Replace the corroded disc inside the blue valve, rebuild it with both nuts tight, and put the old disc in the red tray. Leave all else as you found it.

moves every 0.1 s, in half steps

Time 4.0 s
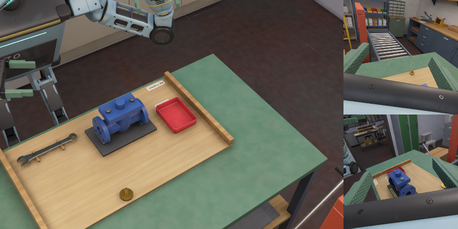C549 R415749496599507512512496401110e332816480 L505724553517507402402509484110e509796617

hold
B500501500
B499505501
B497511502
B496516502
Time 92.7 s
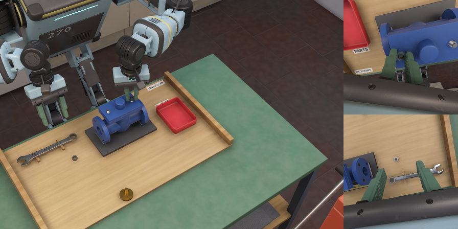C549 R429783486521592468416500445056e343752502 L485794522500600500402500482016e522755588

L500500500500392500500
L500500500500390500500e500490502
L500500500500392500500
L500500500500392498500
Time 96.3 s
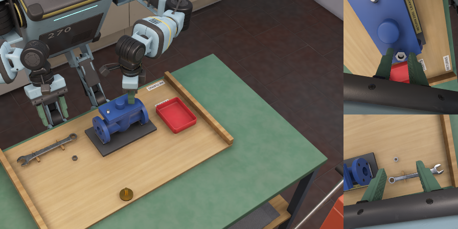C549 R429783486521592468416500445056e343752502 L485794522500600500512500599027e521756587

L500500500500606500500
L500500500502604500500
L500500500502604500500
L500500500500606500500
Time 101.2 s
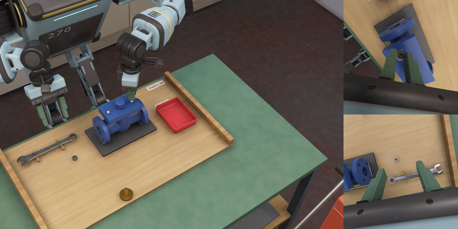C549 R429783486521592468416500445056e342751502 L485792523500600500490500400016e522743590

L512482528500516500500
L515482538500524500500
L519486545500530500500
L522494549502532500500
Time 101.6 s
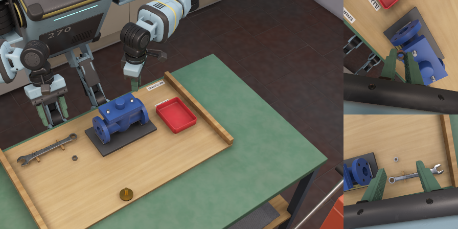C549 R429783486521592468416500445056e342751502 L488788531500600499473499404016e528742597

L519504547502534500500
L516518542502536502500
L515528536500534502500
L514540532500534500500
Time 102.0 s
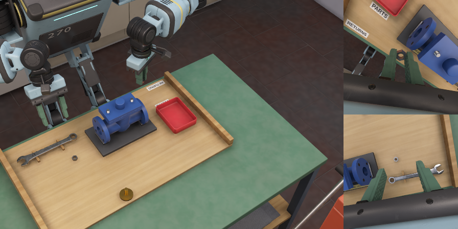C549 R429783486521592468416500445056e342751502 L492791540500600500449500414016e535745604

L512548528500536500500
L511552526502534500500
L511554526502534500500
L509556525500536500500
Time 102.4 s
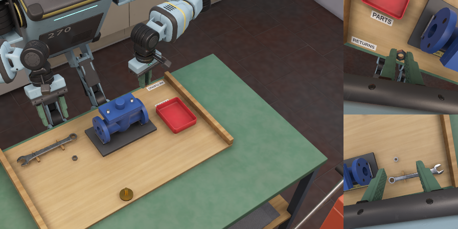C549 R429783486521592468416500445056e342751502 L495803546500600500427501431016e539752609

L509554525500534500500
L509554525500534502500
L511554524500534502500
L510554522500532500500
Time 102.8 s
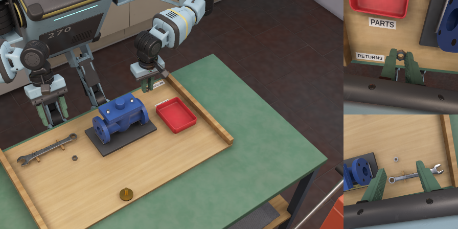C549 R429783486521592468416500445056e342751502 L498815551500600500412500453016e543759613

L508552519500528500500
L505548515500520500500
L504540511500514500500
L502534508500510500500
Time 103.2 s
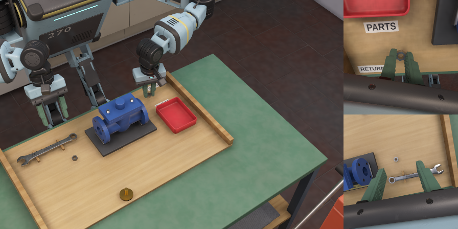C549 R429783486521592468416500445056e342751502 L499826555500600500405500468016e545764616

L501526504e500506500
L500518500
L500510498
L500506500
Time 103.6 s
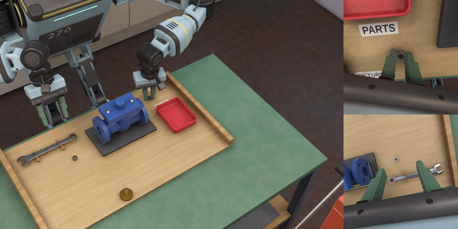C549 R429783486521592468416500445056e342751502 L499830555500600500405500470016e545766616

hold
hold
L500500500
hold
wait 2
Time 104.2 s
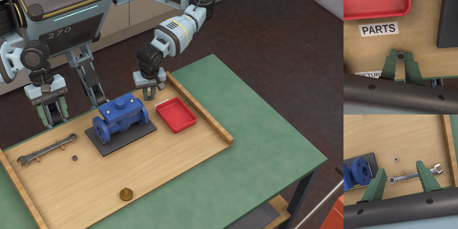C549 R429783486521592468416500445056e342751502 L499830555500600500405500470016e545766616

R519502513500494498500 L500500500500500500514
R538504527500488498500
R552504539500486500500 L502490500
R564504547498482500500 L502480500
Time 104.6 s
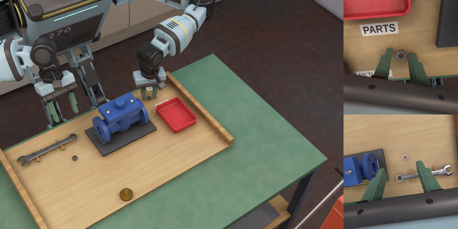C549 R438784492524592469422500438056e348751500 L499828555500600500405500470030e545765616

R576506557498478498500 L506466499496500499500
R583508562500474498500e573488496 L511454496493498497496
R586508565500474498500e577492498 L519440492489496496500
R586506565498474498500e582498501 L527430491487494494500
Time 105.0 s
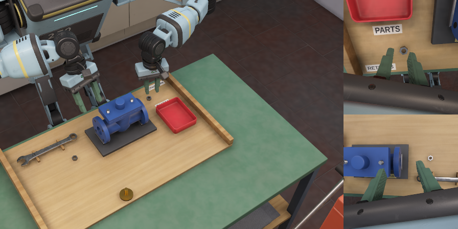C549 R456786505531591474435500424056e364749499 L502817554503600494405501468026e546761619

R578506558498476498500e574500502 L535420489482492493500
R567506550500480498500e564498506 L538414487478492492500
R555506542500484498500e552500506 L540412486478492490500
R543502533500486498500e540500507 L540414486478492490500
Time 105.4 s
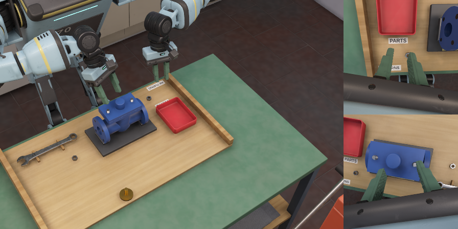C549 R470787516535591478447500415056e379749500 L511798551510597478407501462026e548752626

R523500516e521498504 L538424485480492492500
L534432487482492493500
L527444491485494495500
R498500500 L521456492489496494500
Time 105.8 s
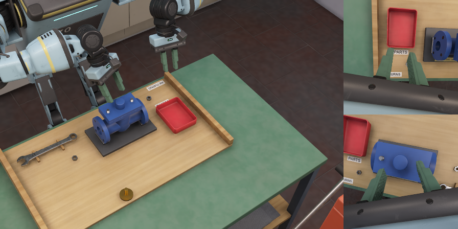C549 R472787517536591478448500414056e382749501 L518784549516593466409500457026e549747632

L511478496
hold
L500500500500500500500
hold
R500502500
R506512497
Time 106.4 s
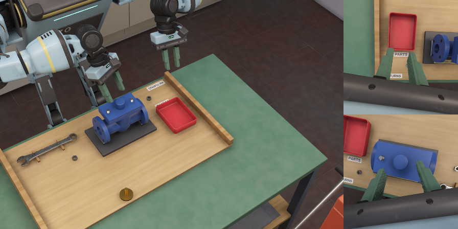C549 R472787517536591478448500414056e382749501 L518782549517592465410500457026e548746632

R511524494
R513532491
R513534491
R511528494
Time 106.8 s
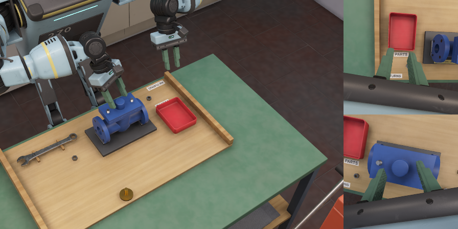C549 R474792516536591478448500414056e383752500 L518782548517592465410500457026e548746632

R507520497
R504510499
R502502500
hold
hold
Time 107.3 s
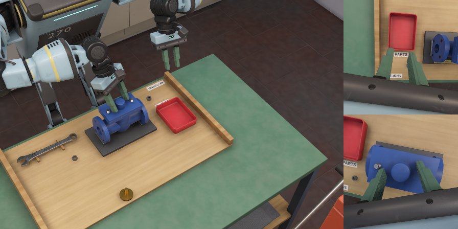C549 R476796515536591478448500414056e384754500 L518782549517592465410500457026e548746632

R500500500500500500460
R500500500500500500460
R500500500500500500460
R500500500500500500463
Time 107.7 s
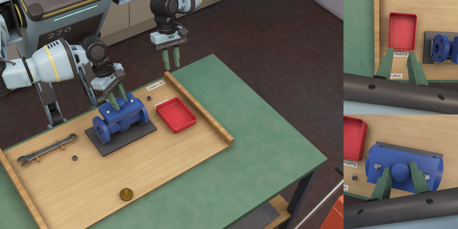C549 R476796515536591478448500414034e384754500 L518782548517592465410500457026e548746632

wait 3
R500494500
R500488500
R500480500
R500474502
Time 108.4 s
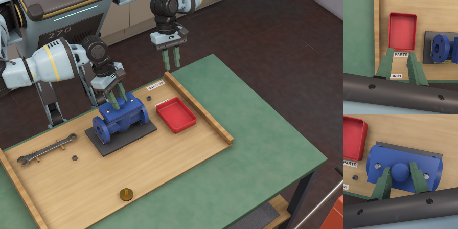C549 R476795515536591479448500414034e384753500 L519782548517592465410500457026e548746632

R500474502
R498472500
R498476500
R500482500
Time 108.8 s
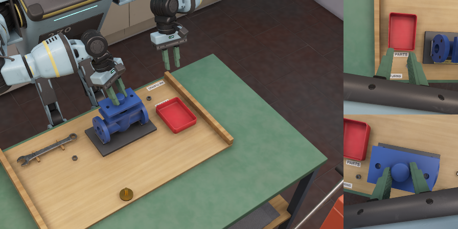C549 R476790515536591479448500414034e385751501 L518782548517592465410500457026e548746632

hold
hold
hold
R489486484500502500500
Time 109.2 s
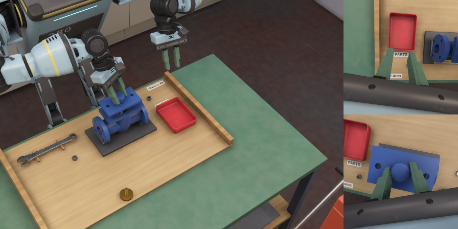C549 R476789515536591479448500414034e385750501 L518782548517592465410500457026e548746632

R479476463500506500500
R469470445500510498500
R463474436500512500500
R456474421498514500500e450490495
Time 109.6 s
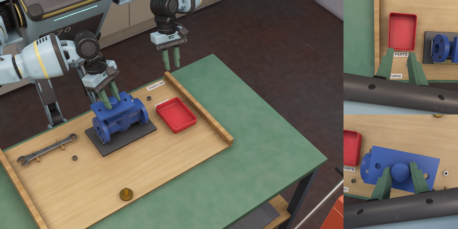C549 R470784504534591476443500418034e377749500 L518782548517592465410500457026e548746632

R453478411498514500500e450494495
R450488410500516498500e450502495
R451500412500516498500e452510495
R454518421500516500500e463512497
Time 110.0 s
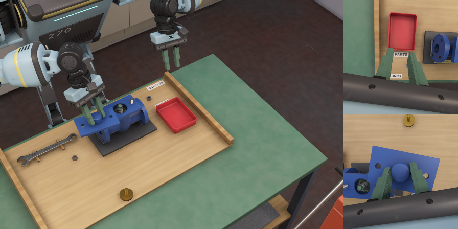C549 R459782484532591472434500425034e366750499 L518782548517592465410500457026e548746632

R461538432500516500500
R469558443500516500500
R473570452500514500500
R476586460500514500500
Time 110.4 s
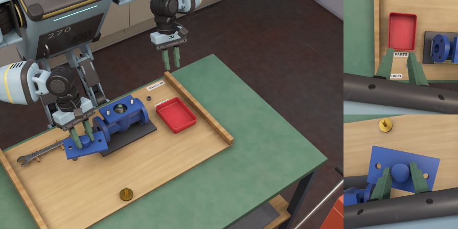C549 R451795471528591469425500434034e360756498 L518782548517592465410500457026e548746632

R479592465498516498500
R482590471498514500500
R485584476500512500500e496532501
R488568482500510500500e498524500
